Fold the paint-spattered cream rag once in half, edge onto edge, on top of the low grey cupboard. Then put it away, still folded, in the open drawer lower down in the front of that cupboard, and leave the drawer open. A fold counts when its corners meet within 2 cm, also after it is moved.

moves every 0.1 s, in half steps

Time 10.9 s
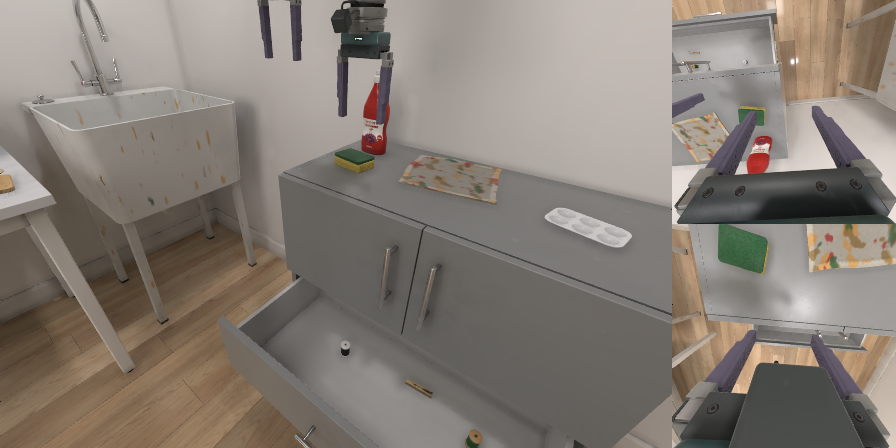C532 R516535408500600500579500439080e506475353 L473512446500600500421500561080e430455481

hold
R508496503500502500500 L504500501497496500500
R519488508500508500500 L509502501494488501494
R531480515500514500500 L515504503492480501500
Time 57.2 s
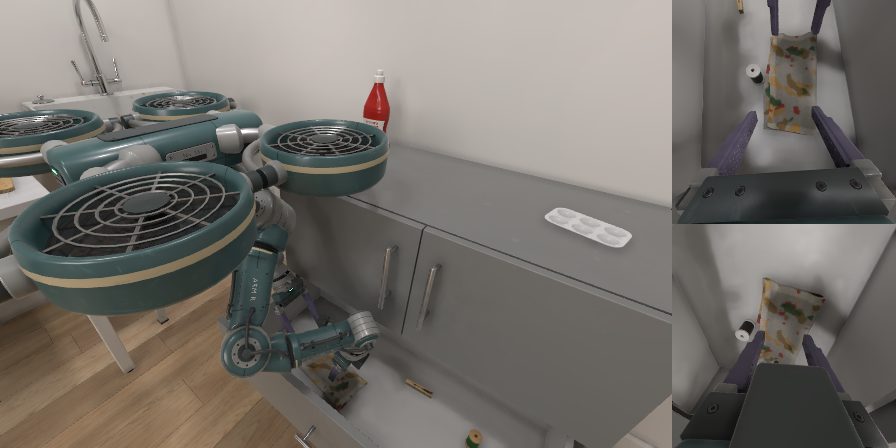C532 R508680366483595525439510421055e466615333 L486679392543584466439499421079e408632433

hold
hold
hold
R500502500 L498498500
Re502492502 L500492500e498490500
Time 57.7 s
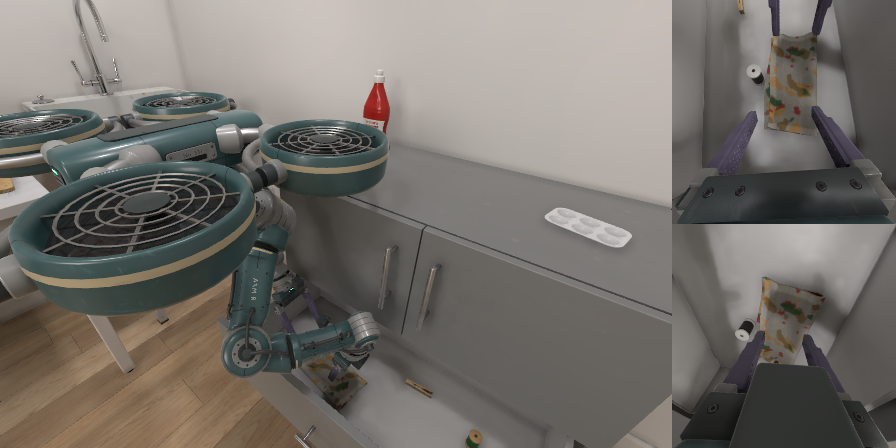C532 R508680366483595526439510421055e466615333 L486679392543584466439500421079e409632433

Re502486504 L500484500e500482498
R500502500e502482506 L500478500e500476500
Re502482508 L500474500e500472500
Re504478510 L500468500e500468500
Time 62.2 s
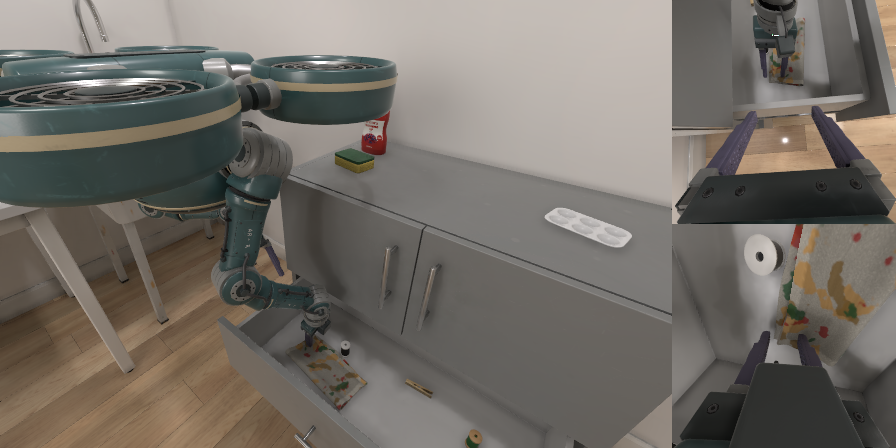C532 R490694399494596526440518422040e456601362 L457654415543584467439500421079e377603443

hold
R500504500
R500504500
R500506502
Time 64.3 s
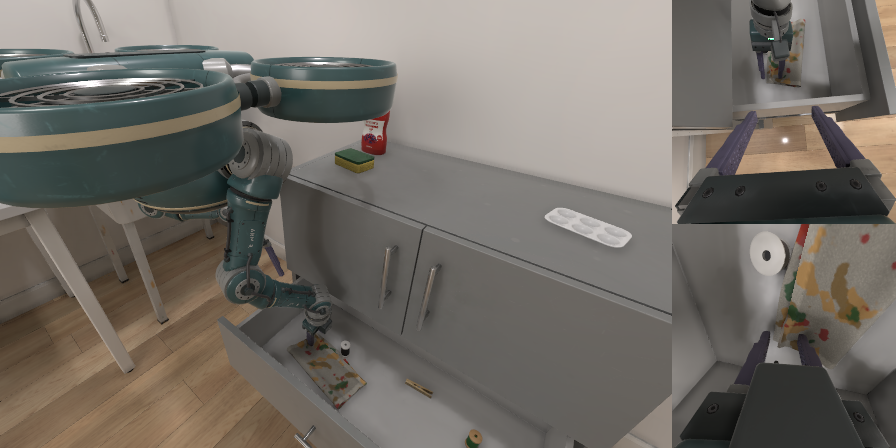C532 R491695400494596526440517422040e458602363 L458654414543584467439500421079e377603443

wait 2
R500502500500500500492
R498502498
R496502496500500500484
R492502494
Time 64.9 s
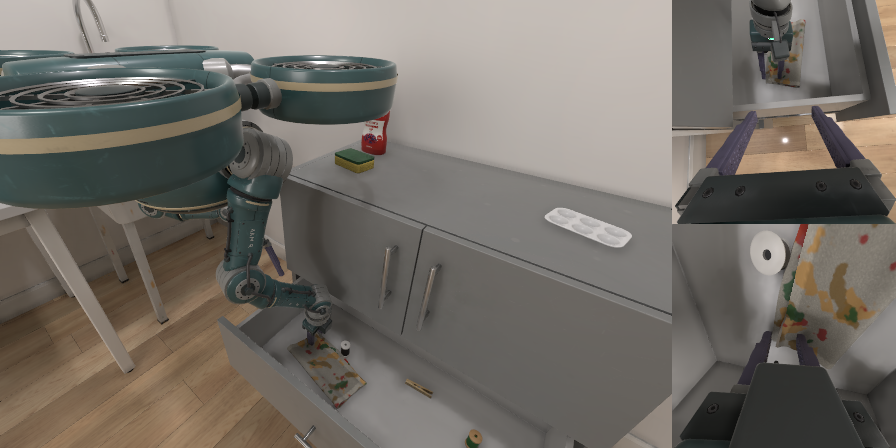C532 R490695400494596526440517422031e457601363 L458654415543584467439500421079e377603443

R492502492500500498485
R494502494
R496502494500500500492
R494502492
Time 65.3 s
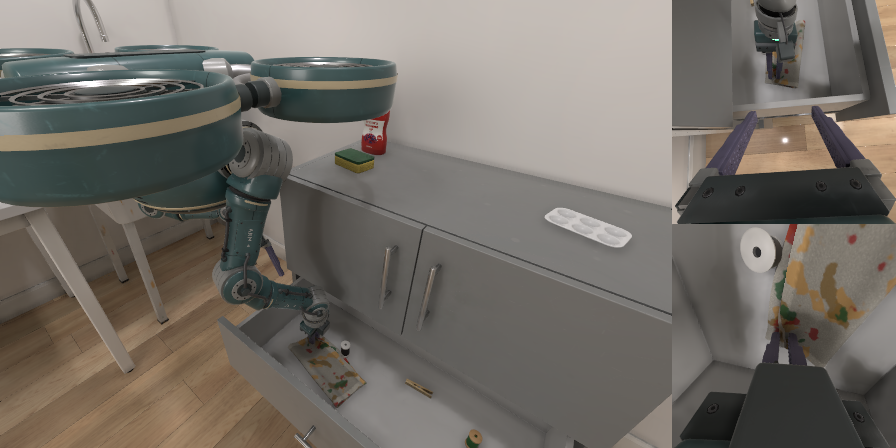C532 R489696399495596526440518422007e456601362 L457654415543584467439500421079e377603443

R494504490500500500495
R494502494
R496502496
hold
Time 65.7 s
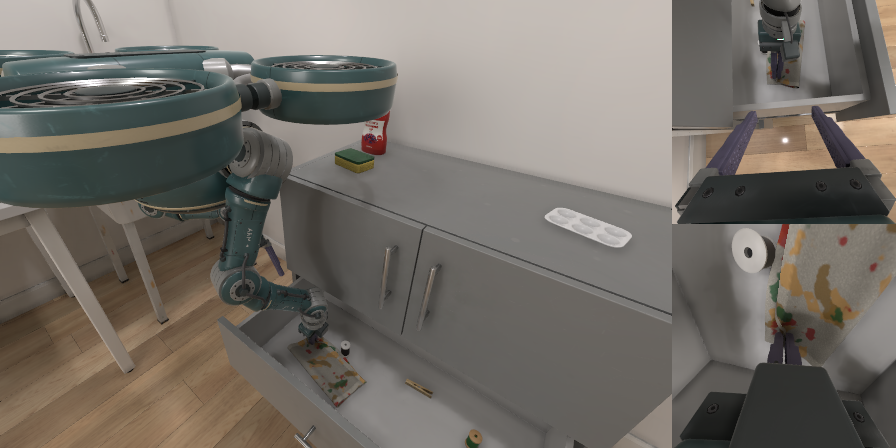C532 R488696397495596526440518422003e456601362 L458654415543584467439500421079e377603443

hold
hold
R498490498
R498480500
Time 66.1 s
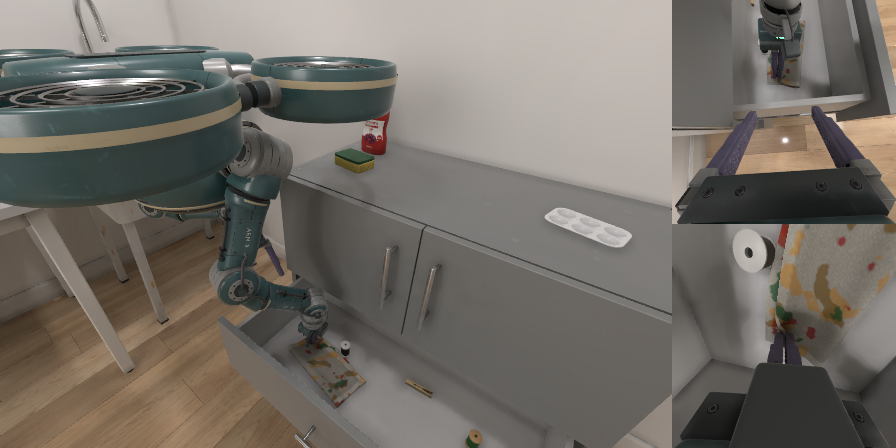C532 R488694397495596526440518422003e455600361 L458654415543584467439500421079e377603443

R500476502
R504476504
R504482508
R504488510
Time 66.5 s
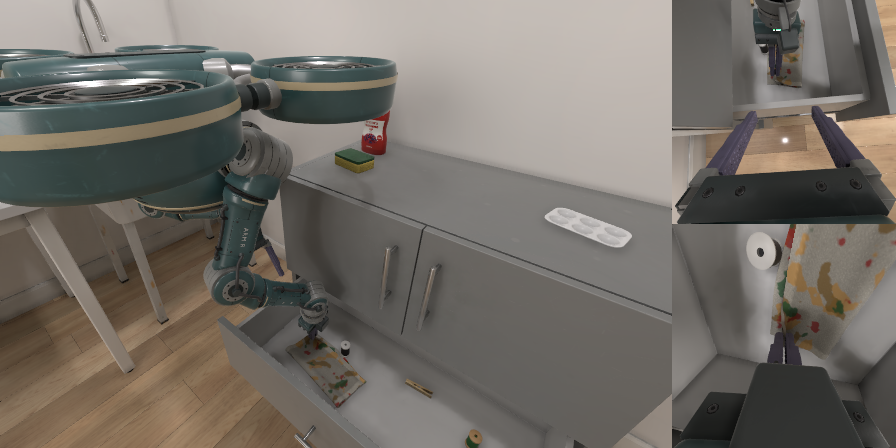C532 R489690398495596526440518422003e453599360 L458654415543584467439500421079e377603443

hold
hold
R500500500
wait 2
R502498504504500498500
R504498508508502494500
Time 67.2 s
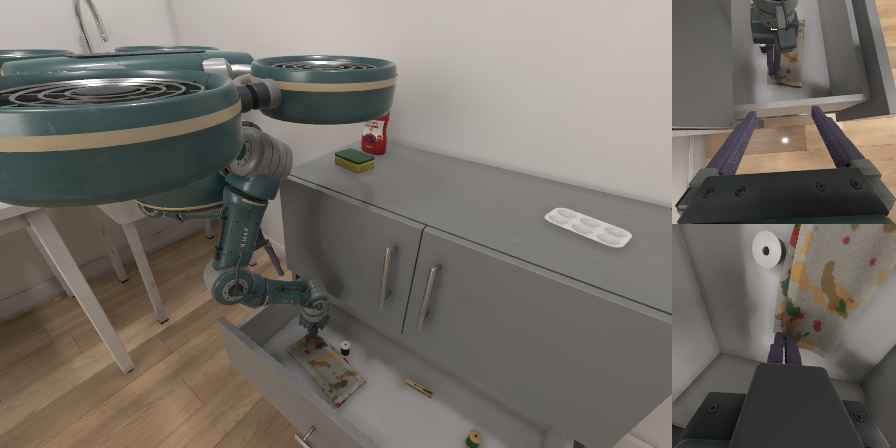C532 R489690399495596527440519422003e453599360 L458654415543584467439500421079e377603443

R505498512510502492500
R505498512510500492500
R503498512508500492500
R504498508506500494500
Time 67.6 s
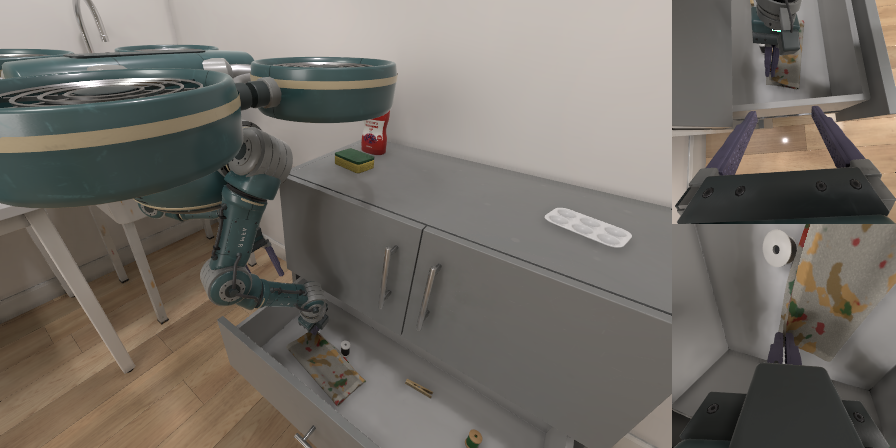C532 R490689401500594533441527424003e452599360 L458654415543584467439500421079e377603443

R502498506504500496500
hold
hold
R500506502504500498500
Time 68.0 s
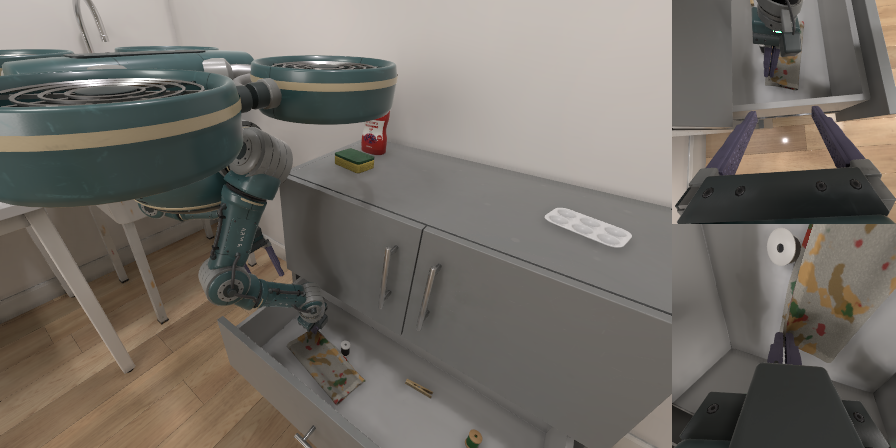C532 R490689402502594535442529424003e451598359 L457654415543584467439500421079e377603443

R500512504506500496500
R500514506506500496500
R500512506506500496510
R502508504504500496500
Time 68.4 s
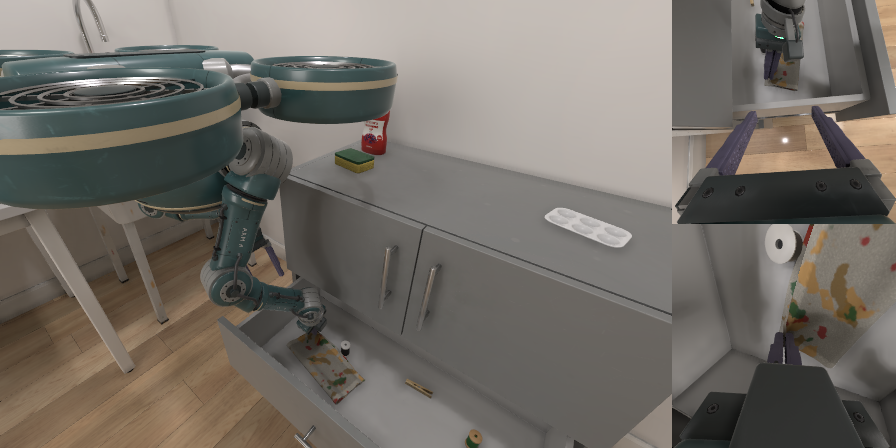C532 R490692403504592539442534426003e452599359 L457654415543584467439500421079e377603443

R504504502502500498521
R506500504
R506498506500500500520
R504498506
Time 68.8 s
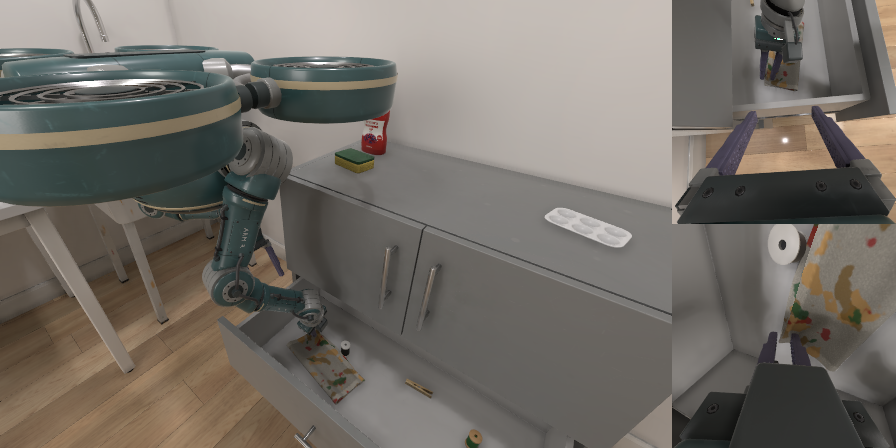C532 R491692404505592539443535426024e453599359 L458654415543584467439500421079e377603443

hold
hold
R500498498
R498486494
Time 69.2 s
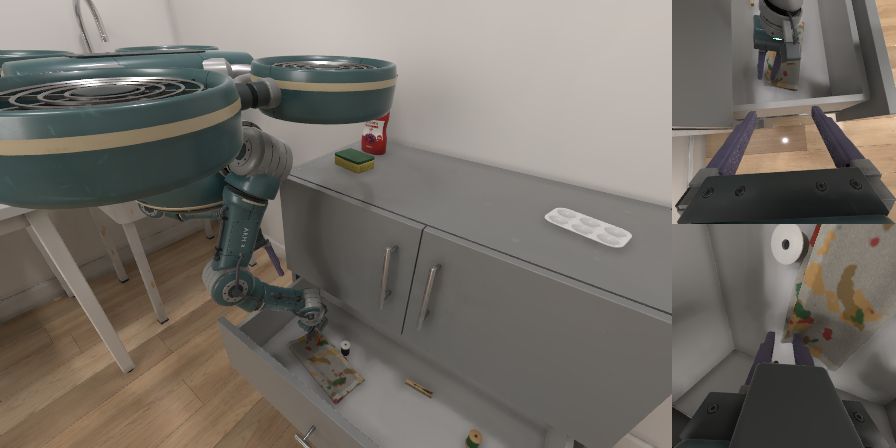C532 R491691404505592539443535426026e453599360 L457654415543584467439500421079e377603443

R493474486500500500510
R485466467
R480466455500502500519
R484476457496500504500
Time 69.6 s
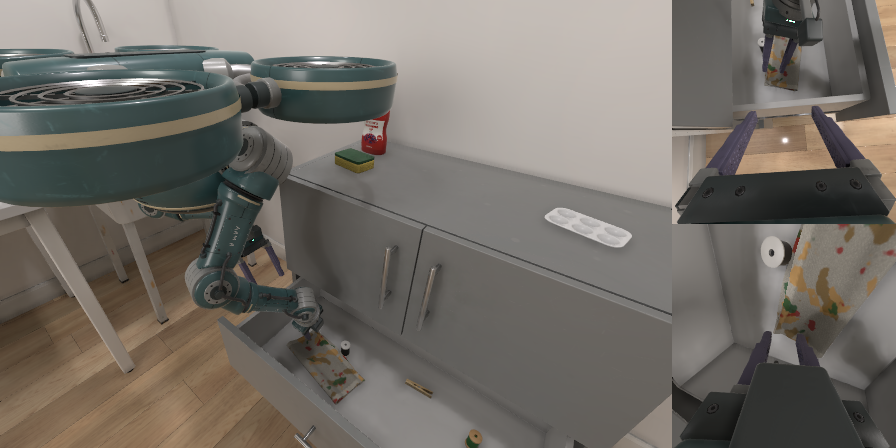C532 R488685397505592539442534426040e448595354 L457654414543584467439500421079e377603443

R491486468492500508500
R501494484492500506500
hold
hold
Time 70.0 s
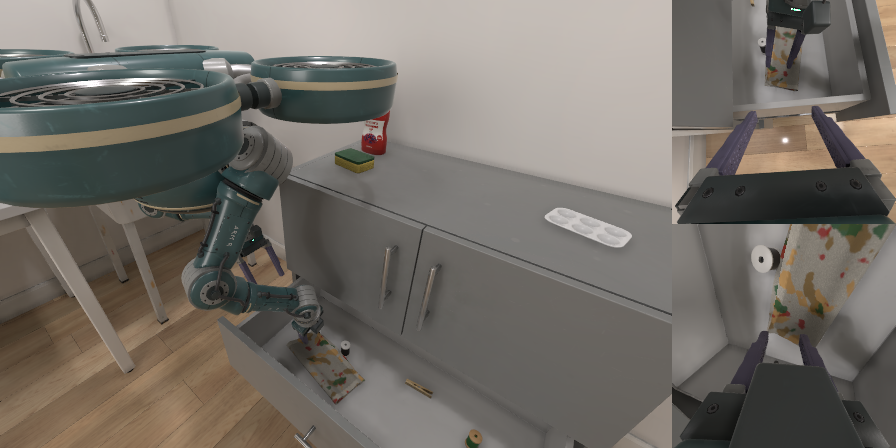C532 R488683394502594535441529425045e447594352 L458654415543584467439500421079e376603443

hold
R499504514502500498480
R501508530506500496461
R502512538506500496500
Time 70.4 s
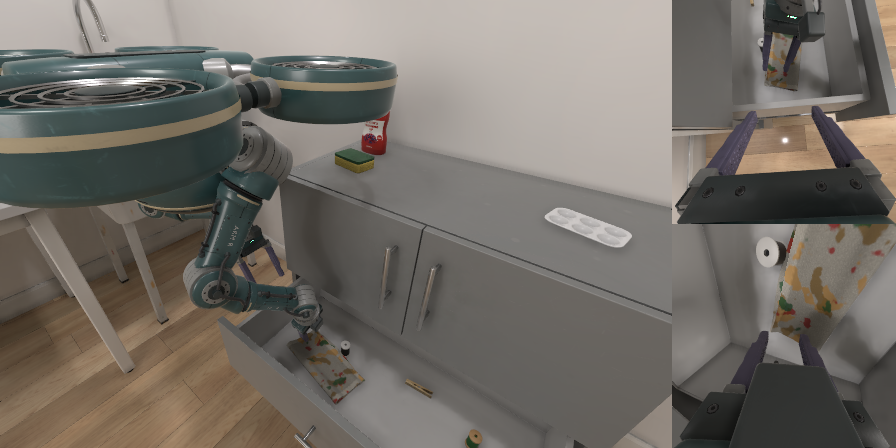C532 R488685398504593537442532425045e447594354 L457654415543584467439500421079e377603443

R502512538506500496460
R503514534504500496500
R503516528502500498464
R505516524
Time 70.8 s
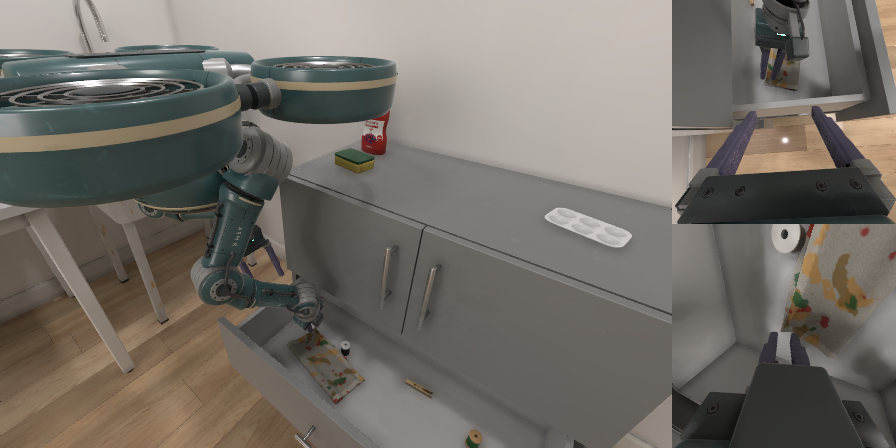C532 R489688405505592539442535426013e449597358 L457654415543584467439500421079e376603443

R505516522
R503516518
R502516512
R502514508
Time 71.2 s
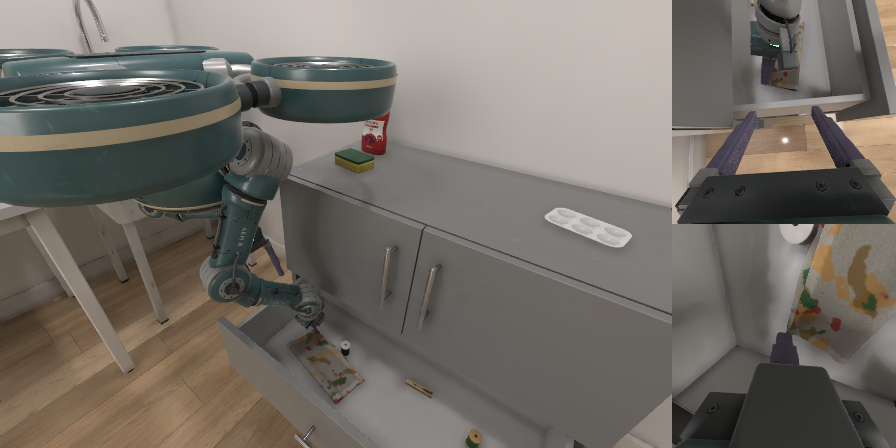C532 R489691408505592539442535426000e451599362 L457654415543584467439500421079e376603443

R502514508
R502514506
R502512506
R502512504
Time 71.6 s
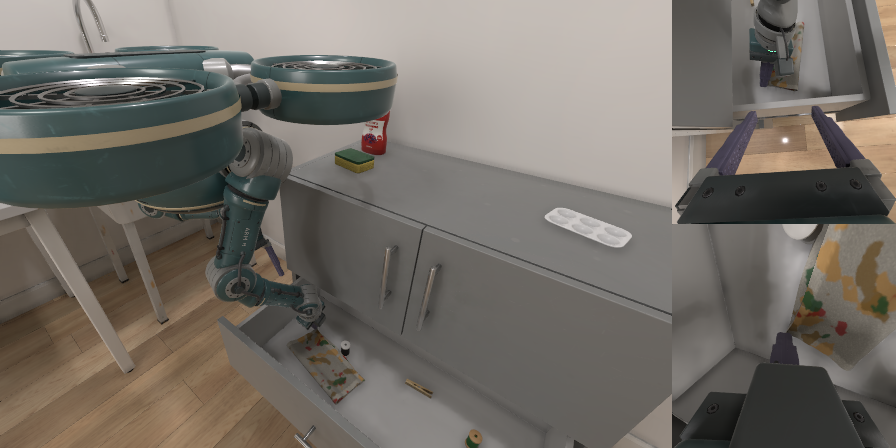C532 R490694409505592539442535426000e453600363 L458654415543584467439500421079e377603443

R500510502
R502506500
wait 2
R500500500
hold
R500502500
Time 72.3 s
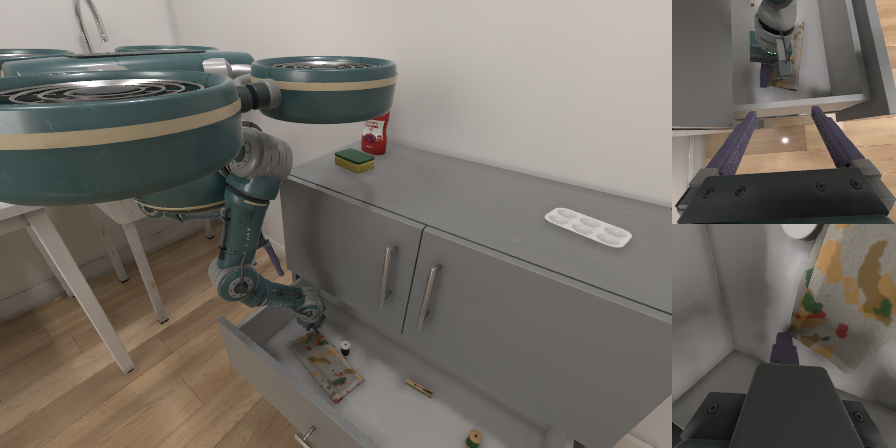C532 R490695410505592539442535426000e454601364 L457654415543584467439500421079e377603443

R500504500
R500504500
R500504500
R500504500
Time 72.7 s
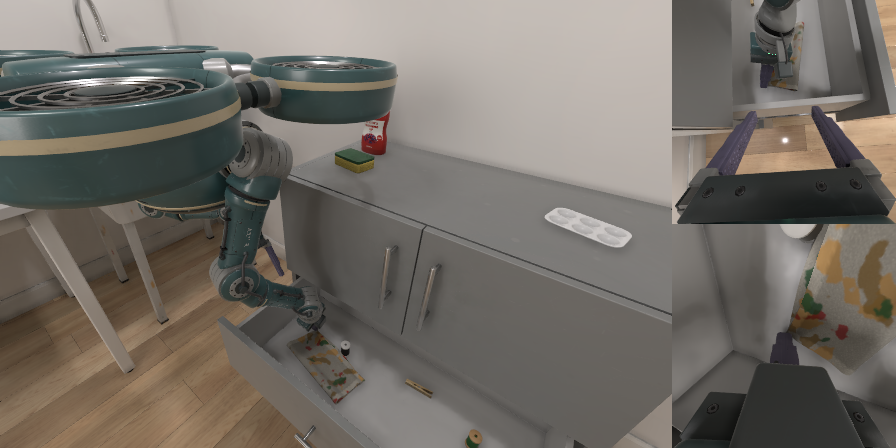C532 R490696410505592539442535426000e454601364 L458654415543584467439500421079e377603443

R500504500
R500504500
hold
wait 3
R498488498
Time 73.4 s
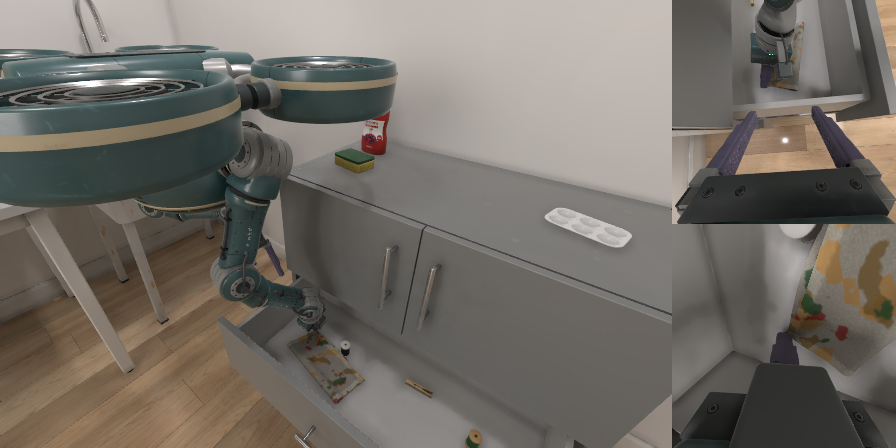C532 R490696410505592539442535426000e455601364 L458654415543584467439500421079e377603443

R498474494
R493464482498500500500
R489460470496500502500
R490464456496500504500
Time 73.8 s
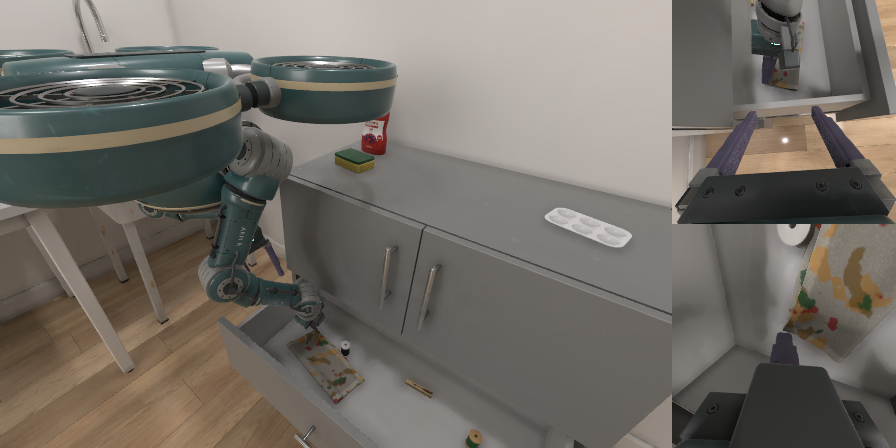C532 R489689406505592538442534426000e450598361 L457654415543584467439500421079e377603443

R494470448496500504500
R498478448496500502500
R500484454496500502500
R501492472
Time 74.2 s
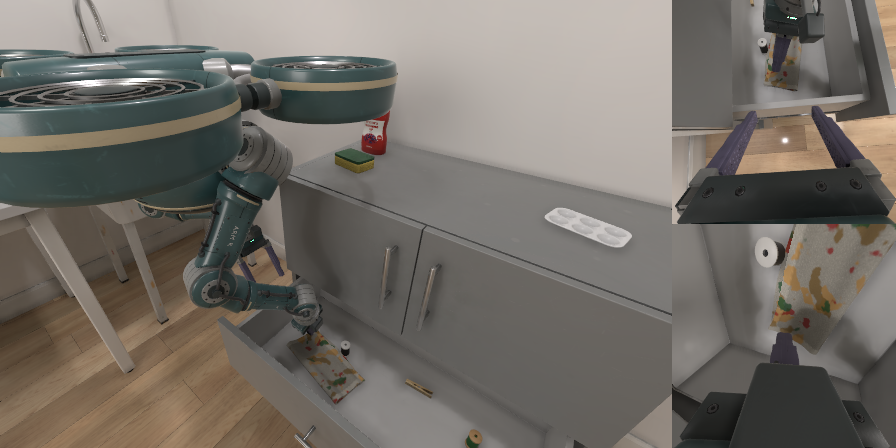C532 R488684396503594535441530425000e447594354 L458654414543584467439500421079e377603443

hold
hold
hold
hold
R505480484498498504511
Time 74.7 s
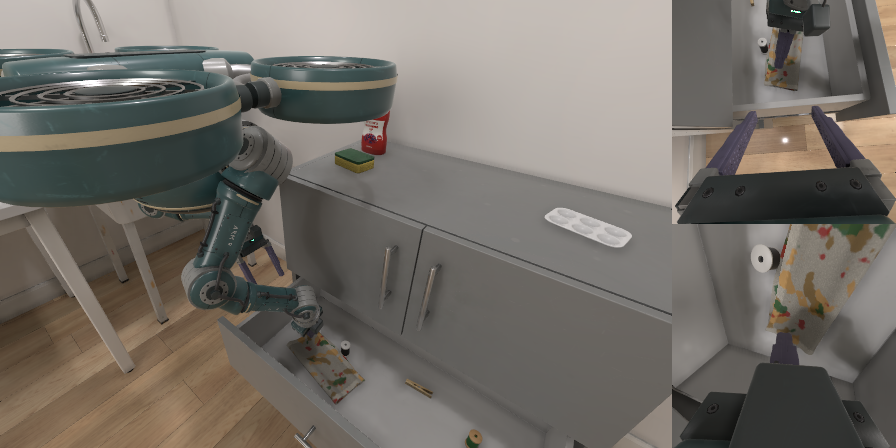C532 R488684394503594535441530425000e447594353 L457654415543584467439500421079e377603443

R511458468498498508528
R522440453496498512500
R528432443495498514540
R535432437496498512540
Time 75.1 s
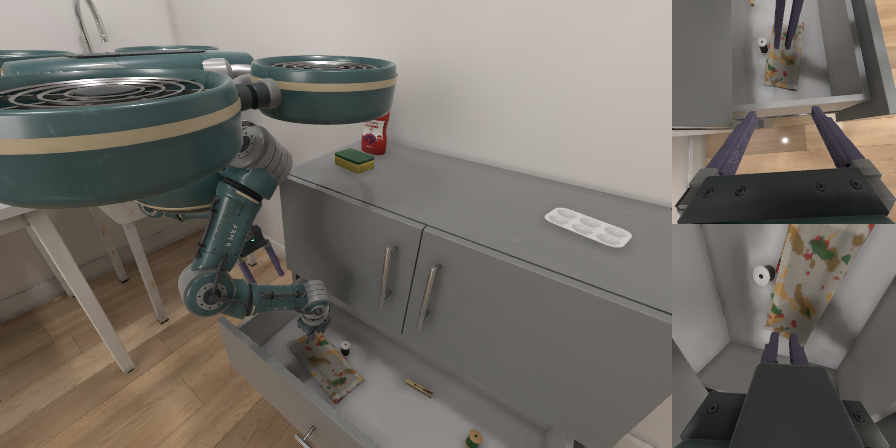C532 R492673386495595532441523423019e450590345 L457654415543584467439500421079e376603443

R539434434494500512540
R543440436494500512540
R545444438494500510540
R538454448494500508534
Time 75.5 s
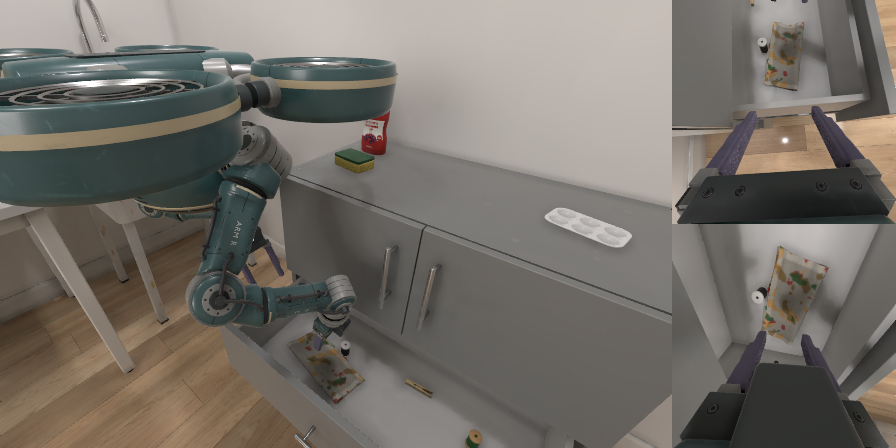C532 R500660372488595528439515422055e458585335 L457654415543584467439500421079e376603443

R528466461
R515484481498500502500
hold
R500500500
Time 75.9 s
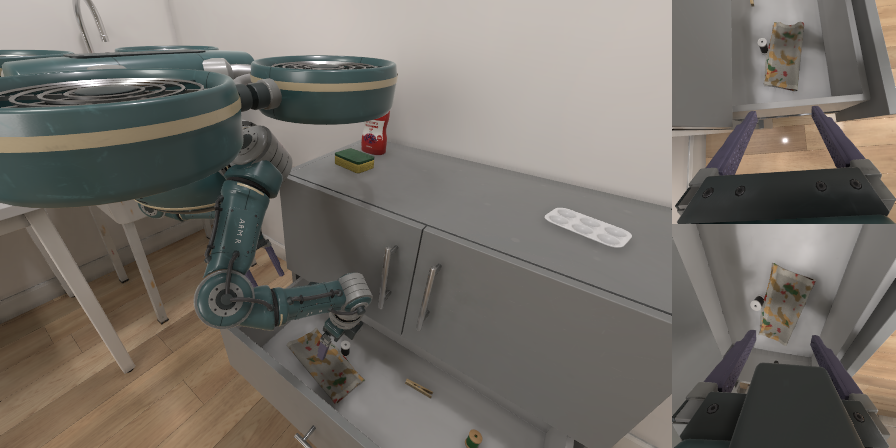C532 R504655367486595526439512422080e462583333 L457654415543584467439500421079e376603443

hold
hold
R500492500e500492500 L500492500e500492500
R500478500e500478500 L500476500e500476500
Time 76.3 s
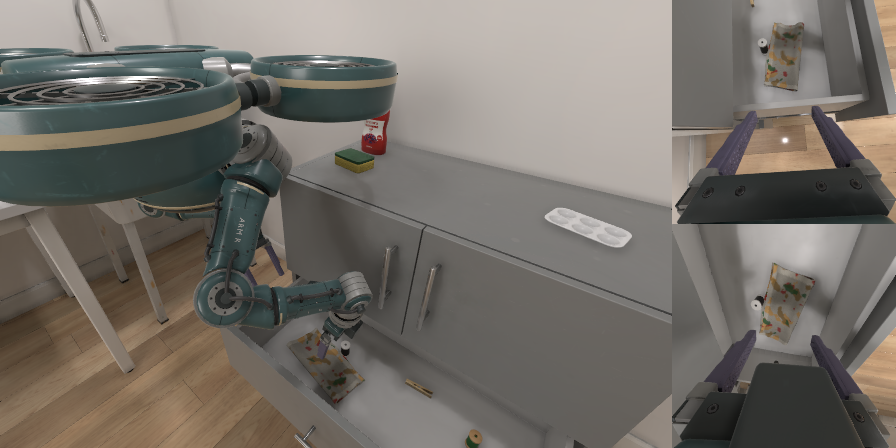C532 R504654367486596526439512422080e462583333 L457653415543584467439500421079e377602443

R500462500e500462500 L500460500e500462500
R500450500e500454498 L500450500e500456500
R500446500e500452498 L500448500e500456500
R500450500e500454498 L500452500e500456500
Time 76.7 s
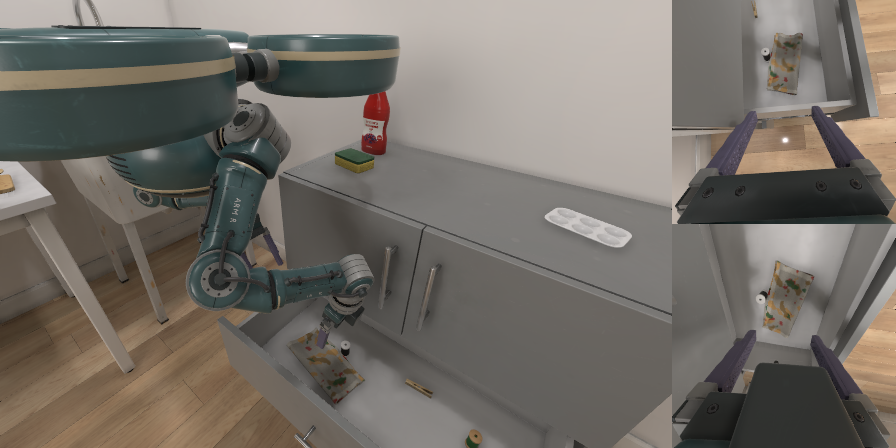C532 R504643367486596526439512422080e462574332 L457643415543584467439500421079e376594443

R500458500e502458500 L500458500e500458500
R500460500e502460500 L500460500e500458500
R500458500e500460500 L500458500e500458500
R500458502e500460500 L500458500e500458500
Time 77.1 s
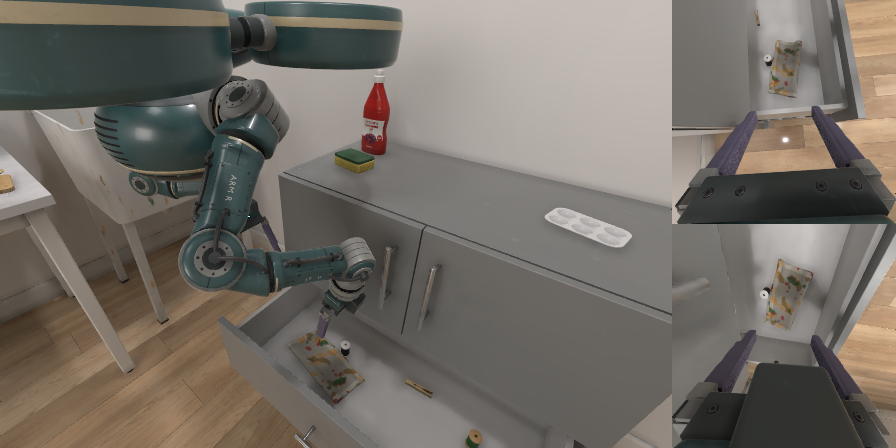C532 R504634367486596526439512422080e462565332 L457634415543584467439500421079e376585443

R500464502e502460502 L500462500e500458500
R500476500e502466504 L500474500e500460500
hold
hold
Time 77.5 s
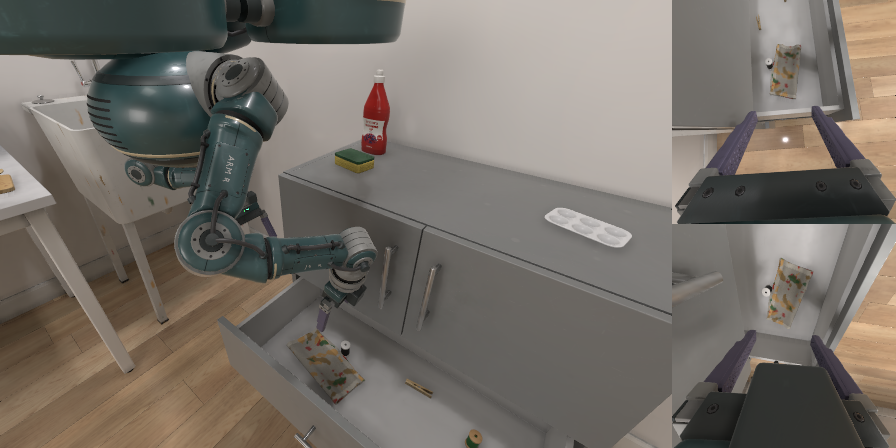C532 R504630367486595526439512422080e462558333 L457629415543584467439500421079e376577443

hold
hold
R500498500
hold
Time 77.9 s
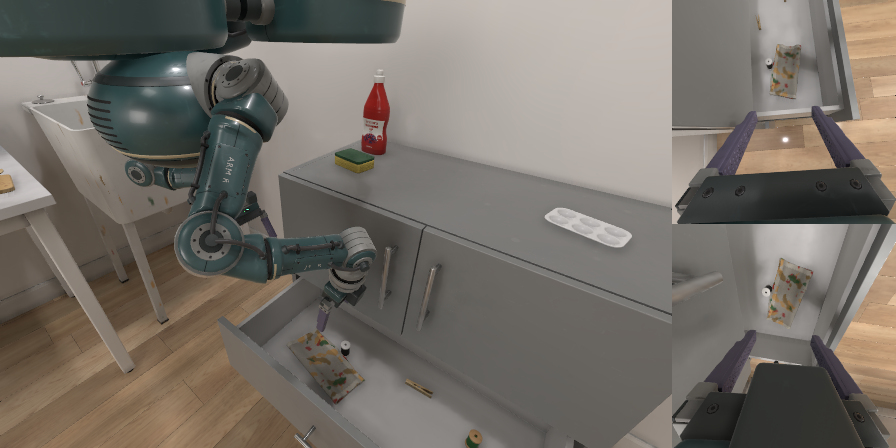C532 R504630367486596526439512422080e462558333 L457629415543584467439500421079e376578443

hold
hold
hold
hold
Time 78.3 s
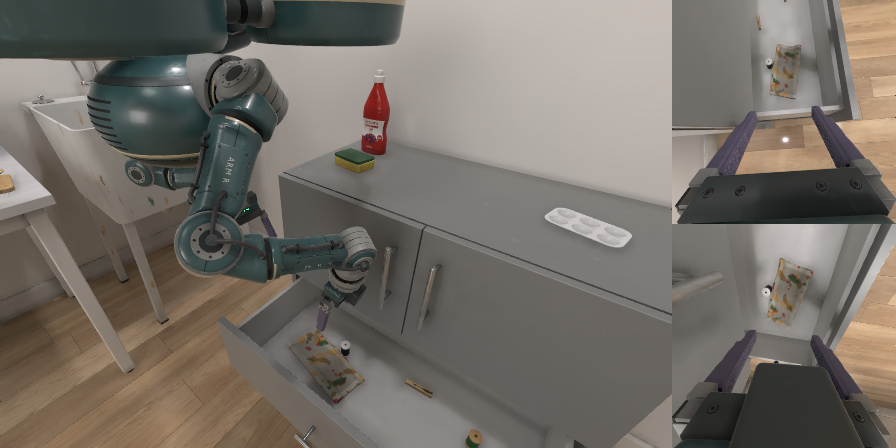C532 R504630367486596526439512422080e462558333 L457629415543584467439500421079e376578443

done
